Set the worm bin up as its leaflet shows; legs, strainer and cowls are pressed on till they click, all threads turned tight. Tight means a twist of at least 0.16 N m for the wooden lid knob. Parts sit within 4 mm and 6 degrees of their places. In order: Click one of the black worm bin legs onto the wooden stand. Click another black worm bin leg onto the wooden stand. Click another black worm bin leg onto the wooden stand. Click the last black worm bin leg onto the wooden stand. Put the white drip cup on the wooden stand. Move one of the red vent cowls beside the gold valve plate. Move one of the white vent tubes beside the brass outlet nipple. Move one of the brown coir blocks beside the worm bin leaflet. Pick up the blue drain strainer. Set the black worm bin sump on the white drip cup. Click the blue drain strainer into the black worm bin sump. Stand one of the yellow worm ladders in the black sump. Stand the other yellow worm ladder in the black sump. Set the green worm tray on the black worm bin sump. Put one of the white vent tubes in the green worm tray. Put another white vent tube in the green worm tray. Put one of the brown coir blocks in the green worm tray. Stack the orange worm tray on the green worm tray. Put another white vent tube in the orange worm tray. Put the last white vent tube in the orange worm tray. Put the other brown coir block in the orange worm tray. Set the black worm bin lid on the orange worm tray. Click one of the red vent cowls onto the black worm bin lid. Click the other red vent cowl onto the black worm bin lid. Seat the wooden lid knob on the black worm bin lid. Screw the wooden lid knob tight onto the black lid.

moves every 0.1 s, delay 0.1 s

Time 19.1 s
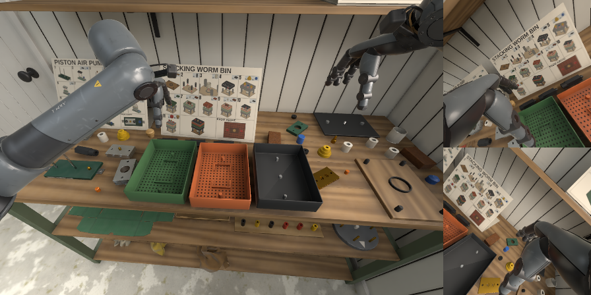C543 R575550348500600499494501600096t517487622i529606624m506607625r482607621e625540257 L457572364499600500506500400096t517513622i529394623m506393625r482393621e397567287 E496544

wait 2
Rr501490501
Rr504458495
Rr505437468
Rr503450449
Rr501478455
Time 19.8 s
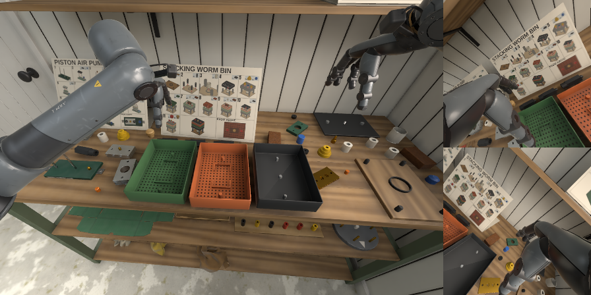C543 R575550348500600499494501600096t517487622i529606624m506607625r487550602e625540257 L457572364499600500506500400096t517513622i529394623m506393625r482393621e397567287 E496544

hold
Rr500500492
hold
L492500497498503499500
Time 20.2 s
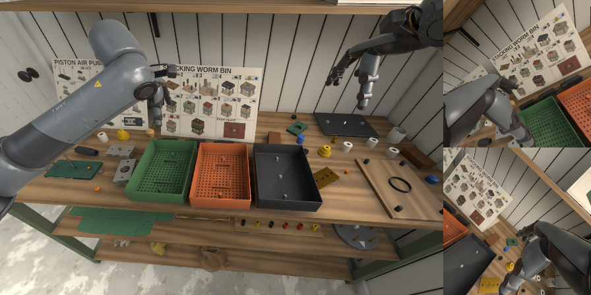C543 R575550348500600499494501600096t517487622i529606624m506607625r487540567e625540257 L457572364499600500506500400096t517513622i529394623m506393625r482393621e397567287 E496544

L479501492495507498500
L464503486493511496500
L451505480492515494500
L445506476493516494500
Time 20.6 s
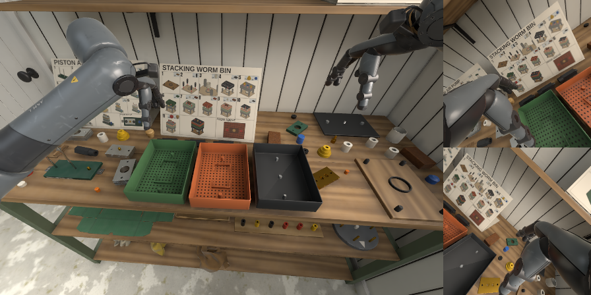C543 R575550348500600499494501600096t517487622i529606624m506607625r487540567e625540257 L446573359503600492493492401096t517513622i529394623m506393625r482393621e388568276 E496544

L445508473495515494500
L447511472497514495500
L449512470500513497500
L450514469502513498500
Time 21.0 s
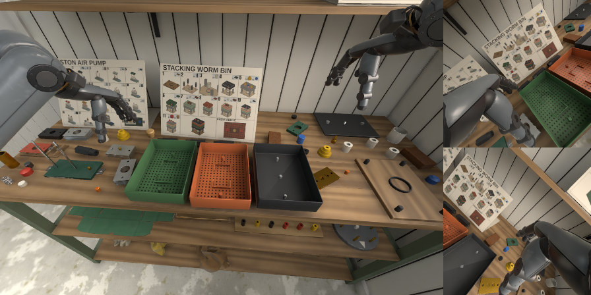C543 R575550348500600499494501600096t517487622i529606624m506607625r487540567e625540257 L423577347508599485470488405096t517513622i529394623m506393625r482393621e378570256 E496544

L451516467503512499500e492515455
L452518465504511500500e497519456
L454520464505511502500e502523458
L458520465506511503500
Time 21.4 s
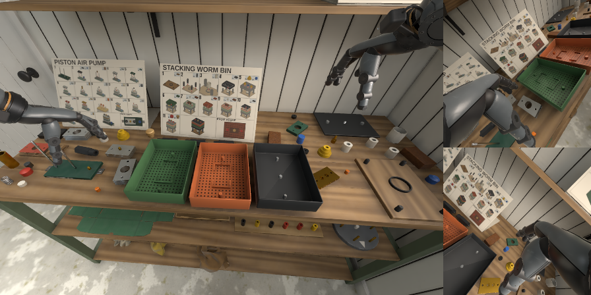C543 R575550348500600499494501600096t517487622i529606624m506607625r487540567e625540257 L402584333507599491453495412096t517513622i529394623m506393625r482393621e377578237 E496544

L463520468506510504500
L470517473505508504500
L479514480503505503500
L488509488501503502500
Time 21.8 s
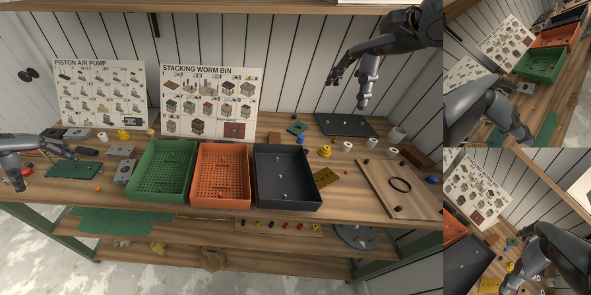C543 R575550348500600499494501600096t517487622i529606624m506607625r487540567e625540257 L387592321501600500442501419096t517513622i529394623m506393625r482393621e380586225 E496544

L495504496
hold
L500500500
hold
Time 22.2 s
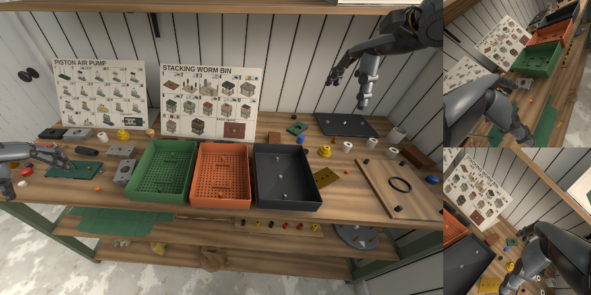C543 R575550348500600499494501600096t517487622i529606624m506607625r487540567e625540257 L385593319500600500440500420096t517513622i529394623m506393625r482393621e380586223 E496544

B502500495
B508500481
R501500500 L501500502 B515499462
L502501504 B522499445
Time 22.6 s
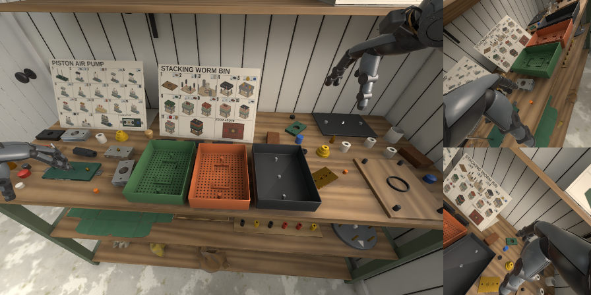C543 R575550348500600500494500600096t517487622i529606623m506607625r487540567e626540256 L385593319500600500441500420096t517513622i529394623m506393625r482393621e381586228 E496544

R503502503 B525499437
L502500502 B526498437
B524499443
B518499457
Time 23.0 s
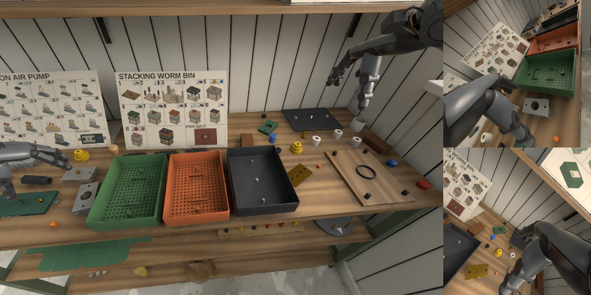C543 R575550348500600499494501600096t517487622i529606623m506607625r487540567e626540255 L385593319500600500441500420096t517513622i529394623m506393625r482393621e380586227 E496544

B511500475
R498499498 L498499497 B505500487
L498499496 B501500486
L499500498 B499500471
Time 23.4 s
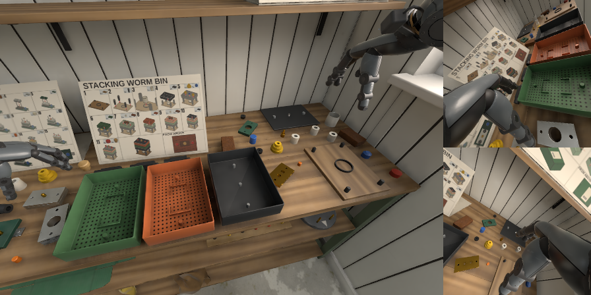C543 R575550348500600499494501600096t517487622i529606623m506607625r487540567e625540256 L385593319500600500441500420096t517513622i529394623m506393625r482393621e380586224 E496544

B499500457
R503501500 B500500457
B500500472
hold
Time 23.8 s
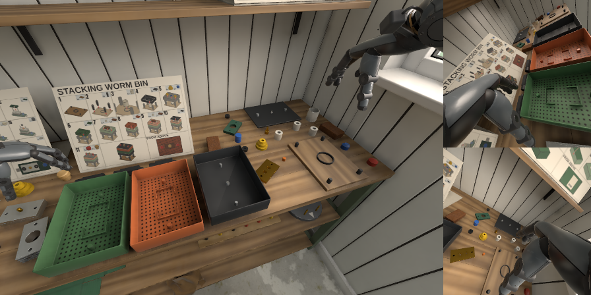C543 R575550348500600499494501600096t517487622i529606623m506607625r487540567e625540255 L385593319500600500441500420096t517513622i529394623m506393625r482393621e380586225 E496544

R496498500
hold
hold
hold
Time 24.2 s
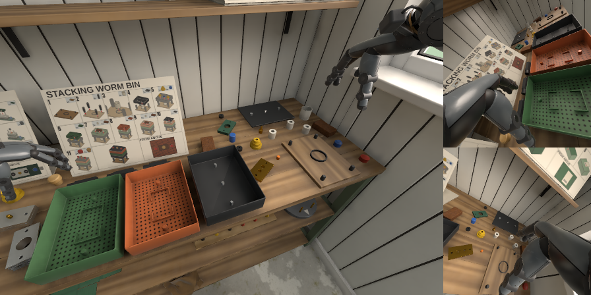C543 R575550348500600499494501600096t517487622i529606623m506607625r487540567e626540257 L385593319500600500441500420096t517513622i529394623m506393625r482393621e381586224 E496544

R502501500 L501499500
hold
hold
hold
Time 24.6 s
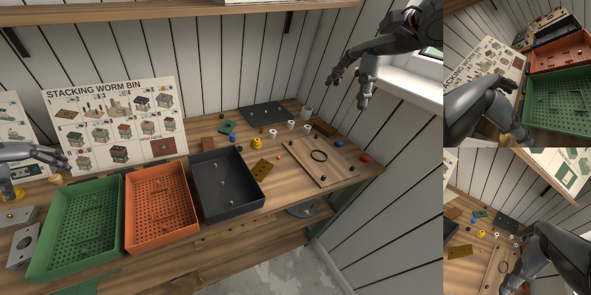C543 R575550348500600499494501600096t517487622i529606623m506607625r487540567e625540257 L385593319500600500441500420096t517513622i529394623m506393625r482393621e380586224 E496544

hold
R493500500t500505501i500496501m500495500
R484501500499499500500t500510502i499490501m500489500
R470501500498498500500t500514502i499489501m500488500
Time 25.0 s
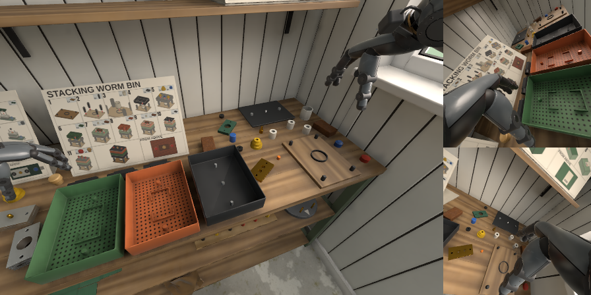C543 R573550348500600499494501600096t517489622i529603624m506604625r487540567e624540259 L385593319500600500441500420096t517513622i529394623m506393625r482393621e380586224 E496544

R458503501497497499500t500512501i499488500m500488500
R448505501496497499500t500507500i499489500m500488500
R443507501495496499500i499489500m500488500
R441509501495496499500t500503498i499489500m500488500
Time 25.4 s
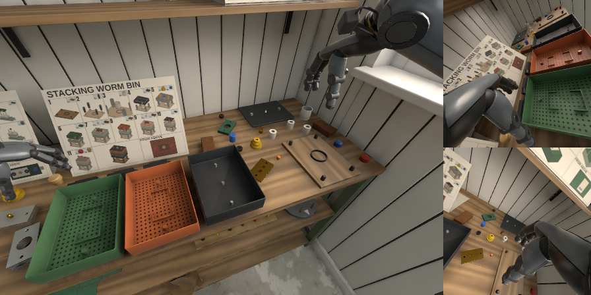C543 R554552348501600494490506599067t517504625i527587625m506588625r487540567e617545278 L385593319500600500441500420096t517513622i529394623m506393625r482393621e380586224 E496544

R441511500496496500500t500509500i499489500m500488500
R442514500496496500500t500511500i499488500m500488500
R443516500496497499500t500511500i499495500m500495500
R443518500496497499500t500510500i499494500m500495500
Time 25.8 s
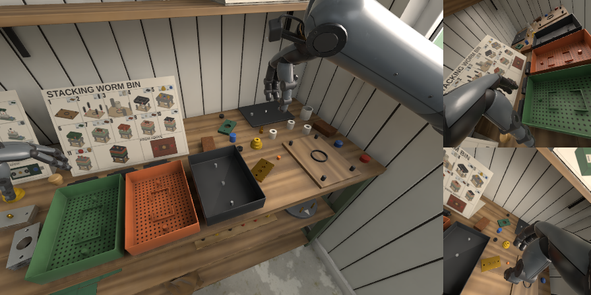C543 R529557348504599487484513598044t517512624i526573625m506573625r487540567e602548296 L385593319500600500441500420096t517513622i529394623m506393625r482393621e380586224 E496544

R444520500496496500500t500510500i500497500
R444522501496496500500t500502499i500496499m500496499
R446523501497497500500t501512497i499492498m500492498r500500498
R446525500497497500500t500503500i500501500m500499500r500501500
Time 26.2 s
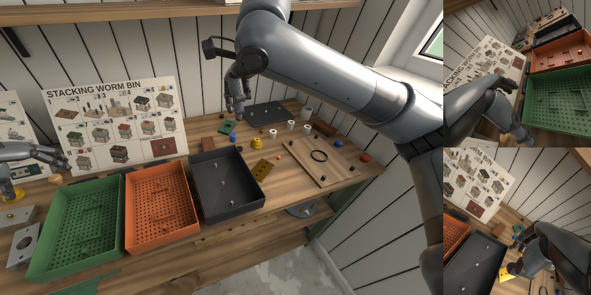C543 R505566348506598481479520596030t517521623i525568624m506568624r487540567e584550308 L385593319500600500441500420096t517513622i529394623m506393625r482393621e380586224 E496544

R447528500497497500500t500508499i500498500m500498500r500500499
R448529501497496500500t499498501i500504501m500504501r500500501
R449529501496496500500e460505508
R450531500496497500500e460505505
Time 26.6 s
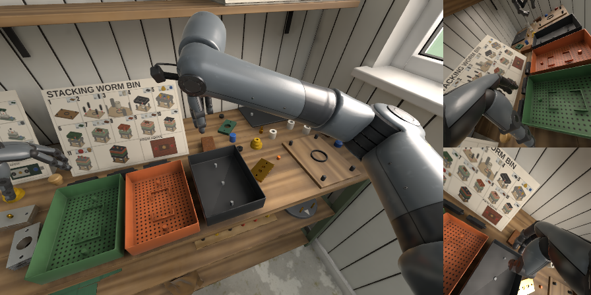C543 R481578348508597476474525593024t517527623i525568624m506567624r487540566e566553313 L385593319500600500441500420096t517513622i529394623m506393625r482393621e380586224 E496544

R451532501497497501500
R451534501497497501500
R452535501497497500500
R458534501498498500500
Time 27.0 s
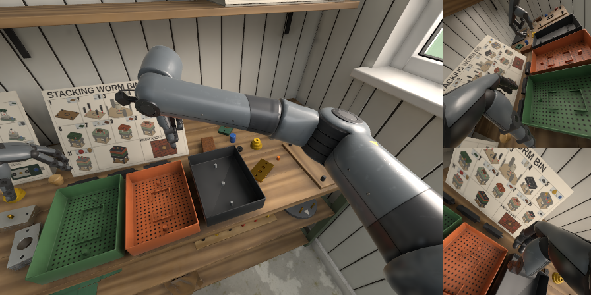C543 R460592348511595470470531590027t517525623i526569625m506569624r487540567e546556313 L385594319500600500441500420096t517513622i529394623m506393625r482393621e380586223 E496544

R465532501498498501500
R475527501
R484521501499499501500
R493511502
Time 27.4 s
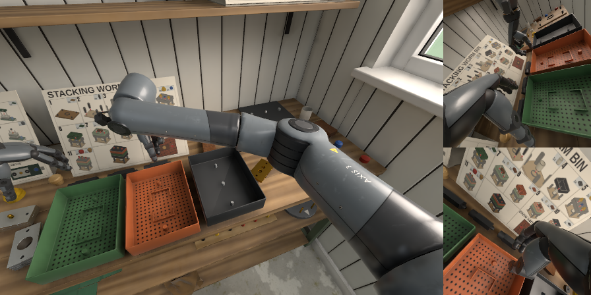C543 R446605348512594468468534588027t517525623i526569625m506569624r487540567e534560310 L385594319500600500441500420096t517513622i529394623m506393625r482393621e380586223 E496544

hold
hold
R501500500
R500503499t500503500i500497500m500497500
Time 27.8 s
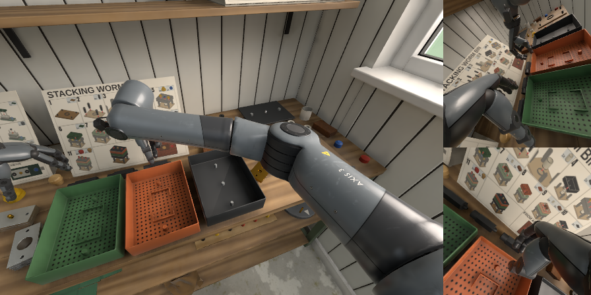C543 R445607349512594468468534588027t517525623i526569625m506569624r487540567e533560310 L385594319500600500441500420096t517513622i529394623m506393625r482393621e380586223 E496544

R499515499t500505500i500495500m500495500
R499527498i499495500m500495500
R499530498t500504500i499495500m500495500e500512498
R500524499t500503500i499495500m500495500e500508499
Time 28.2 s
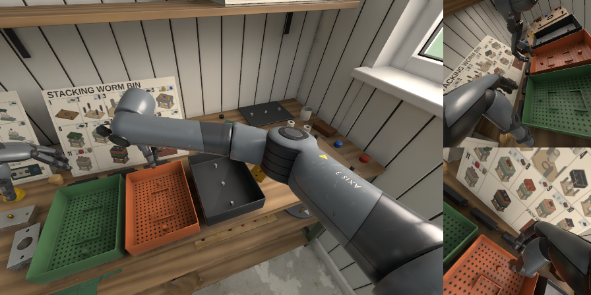C543 R444614348512594468468535588018t517530623i525564625m506564625r487540567e533564309 L385594319500600500441500420096t517513622i529394623m506393625r482393621e380587224 E496544

R500515500t500503500i499494500m500495500
R500509500t500503500i499494500m500495500
Rt500504500i499494500m500495500
Ri499494500m500495500
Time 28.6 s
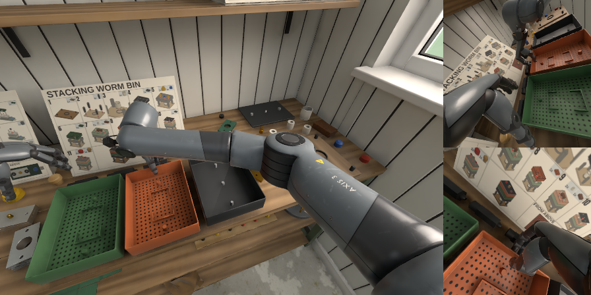C543 R444620348512594468468534588008t517533623i524557625m506558625r487540567e533566309 L385593319500600500441500420096t517513622i529394623m506393625r482393621e380586224 E496544

Rt500504500i500497499m500495500
Rt500504500i500499499m500495500
Rt501505498i500495498m500497498
Rt502516494i499489497m500493495r500500498
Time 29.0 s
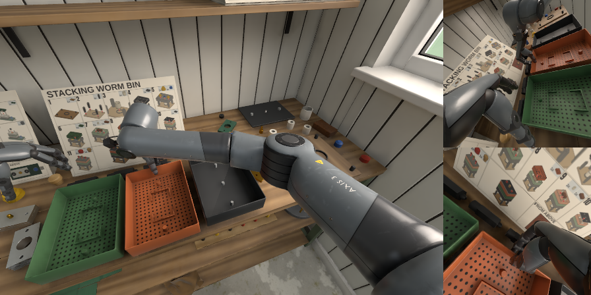C543 R444620348511594468468534588001t517536624i524554625m506554625r487540567e533566309 L385593319500600500441500420096t517513622i529394623m506393625r482393621e380586224 E496544

Rt503526488i499484494m500487492r500500497
Rt504529487i499484493m500487492
Ri499484493m500487493r500500497
Rr500500497
